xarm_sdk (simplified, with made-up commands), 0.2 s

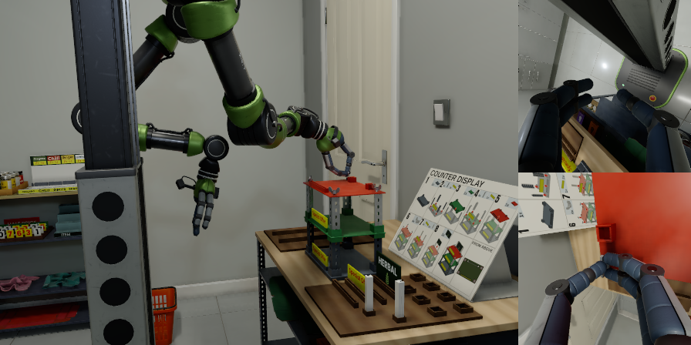R 557 275 267, 45 -1 -89, -89 -1 -45, 0, tips 0 -6 143, 12 7 144, -12 6 145. L 75 130 163, -21 -64 -74, -25 76 -60, 32, tips 0 25 145, 12 -24 147, -12 -24 146. Base. Camera 23 -1069 474, 18 97 -14, 98 -19 -3
right.set_servo_cartesian([556.9, 275.2, 267.5, -153.0, -0.9, -89.6])
right.set_gripper_position(0)
right.move_thumb(0.0, -5.9, 143.1)
right.move_index(11.5, 7.1, 144.4)
right.move_middle(-11.5, 5.7, 144.6)
left.set_servo_cartesian([74.9, 130.0, 163.2, -141.0, -18.6, -176.7])
left.set_gripper_position(216)
left.move_thumb(0.0, 25.3, 145.3)
left.move_index(11.5, -23.6, 146.6)
left.move_middle(-11.5, -24.2, 146.4)
base.move(0.0, 0.0, 0.0)

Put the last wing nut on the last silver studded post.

right.set_servo_cartesian([556.9, 275.7, 260.7, -153.0, -0.8, -89.6])
right.move_thumb(0.0, 8.1, 135.1)
right.move_index(11.5, -1.9, 140.4)
right.move_middle(-11.5, -4.4, 139.6)
left.set_servo_cartesian([74.9, 129.8, 163.2, -140.9, -18.6, -176.7])
left.set_gripper_position(217)
left.move_thumb(0.0, 24.8, 145.0)
left.move_index(11.5, -23.4, 145.9)
left.move_middle(-11.5, -24.3, 146.3)
base.move(0.0, 0.2, 0.0)
